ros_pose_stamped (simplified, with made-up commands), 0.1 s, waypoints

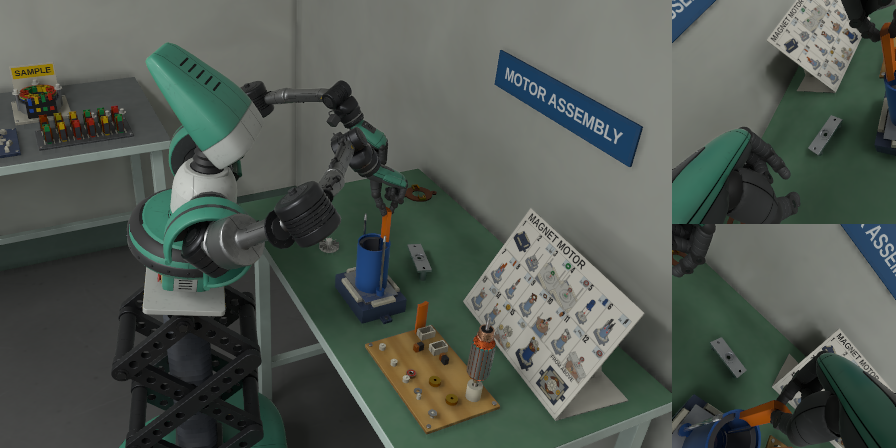R 470 -54 263, 5 -10 -99, 96 26 2, 0, tips 15 38 124, 16 57 125, 6 46 62, -10 43 56, -22 42 51. L 478 182 242, 0 -1 -100, -91 42 0, 8, tips 15 -31 124, 15 -63 126, 7 -44 74, -10 -40 66, -22 -39 59. Base. Camera 75 -1472 1161, 16 83 -54, 99 -17 3
right_pose: {position: {x: 0.4698, y: -0.0540, z: 0.2626}, orientation: {x: 0.606, y: 0.793, z: -0.024, w: 0.051}}
right_gripper: {position: 0.0000}
right_thumb: {thumb_x: 0.0151, thumb_y: 0.0383, thumb_z: 0.1242}
right_index: {index_x: 0.0159, index_y: 0.0572, index_z: 0.1250}
right_middle: {middle_x: 0.0065, middle_y: 0.0455, middle_z: 0.0624}
right_ring: {ring_x: -0.0098, ring_y: 0.0425, ring_z: 0.0560}
right_little: {little_x: -0.0221, little_y: 0.0419, little_z: 0.0505}
left_pose: {position: {x: 0.4784, y: 0.1818, z: 0.2421}, orientation: {x: 0.540, y: -0.841, z: 0.003, w: 0.002}}
left_gripper: {position: 0.0076}
left_thumb: {thumb_x: 0.0154, thumb_y: -0.0310, thumb_z: 0.1241}
left_index: {index_x: 0.0153, index_y: -0.0633, index_z: 0.1255}
left_middle: {middle_x: 0.0067, middle_y: -0.0439, middle_z: 0.0743}
left_ring: {ring_x: -0.0097, ring_y: -0.0404, ring_z: 0.0662}
left_little: {little_x: -0.0216, little_y: -0.0392, little_z: 0.0593}
base: {forward: 0.0000, left: 0.0000, turn_left: 0.000}

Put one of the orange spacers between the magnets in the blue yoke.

right_pose: {position: {x: 0.4699, y: -0.0543, z: 0.2482}, orientation: {x: 0.607, y: 0.793, z: -0.032, w: 0.044}}
right_thumb: {thumb_x: 0.0170, thumb_y: 0.0570, thumb_z: 0.1169}
right_index: {index_x: 0.0188, index_y: 0.0391, index_z: 0.1175}
right_ring: {ring_x: -0.0098, ring_y: 0.0427, ring_z: 0.0558}
right_little: {little_x: -0.0218, little_y: 0.0419, little_z: 0.0505}
left_pose: {position: {x: 0.4792, y: 0.1814, z: 0.2419}, orientation: {x: 0.538, y: -0.843, z: 0.001, w: 0.001}}
left_gripper: {position: 0.0064}
left_thumb: {thumb_x: 0.0154, thumb_y: -0.0313, thumb_z: 0.1242}
left_index: {index_x: 0.0148, index_y: -0.0624, index_z: 0.1250}
left_ring: {ring_x: -0.0096, ring_y: -0.0403, ring_z: 0.0661}
left_little: {little_x: -0.0209, little_y: -0.0379, little_z: 0.0579}
base: {forward: 0.0001, left: 0.0000, turn_left: 0.000}
